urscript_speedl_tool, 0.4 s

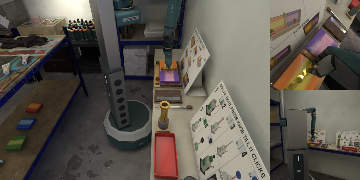R 211 655 1070, 11 80 59, -14 60 -79, 3, tips 15 33 125, 16 59 126, 6 44 74. Base. Camera 735, -4 64 77, 100 6 0

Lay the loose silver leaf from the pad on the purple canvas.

speedl(in_tool([0.000, 0.016, -0.039, 0.00, 0.07, 0.09]), a=5)
rq_move(238)
set_thumb([0.000, 0.000, 0.000])
set_index([0.000, 0.000, 0.000])
set_middle([0.000, 0.000, 0.000])
set_base([0.000, 0.000, 0.000])
